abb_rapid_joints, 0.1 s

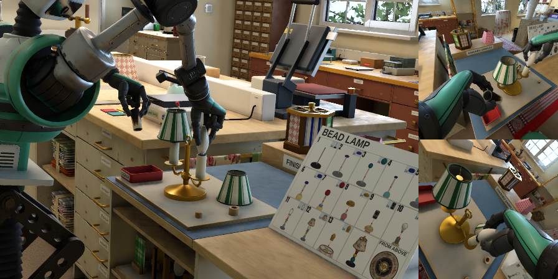R joints 148 27 -146 116 86 -25 60, 504 -74 194, 0 0 -100, 90 44 0, 24, tips 16 28 124, 24 66 125, 6 67 125, -10 42 56, -22 42 51. L joints 12 51 10 128 79 -76 33, 429 200 222, -10 -56 -82, -98 18 0, 21, tips 15 -29 125, 23 -65 125, 6 -66 125, -10 -42 57, -22 -41 52. Torso joints 242. Base. Camera -374 -1483 572, 52 82 -22, 85 -53 6
T_ROB_R: MoveAbsJ [147.6,27.5,-145.9,115.7,85.8,-25.1,59.9], vmax, fine, tool0;
T_ROB_R: g_MoveTo 23.6;
T_ROB_R: Set_thumb [15.7,27.8,123.8];
T_ROB_R: Set_index [24.1,66.1,125.0];
T_ROB_R: Set_middle [5.8,66.7,124.8];
T_ROB_R: Set_ring [-10.3,42.4,56.0];
T_ROB_R: Set_little [-22.0,41.8,50.9];
T_ROB_L: MoveAbsJ [11.8,51.0,9.7,128.1,79.1,-76.4,32.5], vmax, fine, tool0;
T_ROB_L: g_MoveTo 21.4;
T_ROB_L: Set_thumb [15.3,-28.8,124.5];
T_ROB_L: Set_index [23.4,-64.8,125.3];
T_ROB_L: Set_middle [6.4,-65.6,125.2];
T_ROB_L: Set_ring [-10.3,-41.9,57.4];
T_ROB_L: Set_little [-21.5,-41.1,52.0];
Set_torso [242.2];
Set_base [0.0,0.0,0.0];

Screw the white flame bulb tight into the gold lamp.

T_ROB_R: MoveAbsJ [143.5,26.6,-138.2,116.8,75.2,-44.7,89.1], vmax, fine, tool0;
T_ROB_R: g_MoveTo 8.7;
T_ROB_R: Set_thumb [14.6,39.9,120.4];
T_ROB_R: Set_index [22.5,58.7,123.1];
T_ROB_R: Set_middle [5.8,61.1,122.8];
T_ROB_R: Set_ring [-10.5,42.6,55.9];
T_ROB_R: Set_little [-21.6,41.7,51.1];
T_ROB_L: MoveAbsJ [12.1,51.1,9.5,128.1,79.1,-76.5,32.8], vmax, fine, tool0;
T_ROB_L: g_MoveTo 6.7;
T_ROB_L: Set_thumb [15.8,-35.6,123.3];
T_ROB_L: Set_index [23.7,-61.2,124.4];
T_ROB_L: Set_middle [6.3,-62.3,124.1];
T_ROB_L: Set_ring [-10.5,-42.1,57.3];
T_ROB_L: Set_little [-21.2,-41.1,51.9];
Set_torso [241.4];
Set_base [0.1,-0.2,0.0];
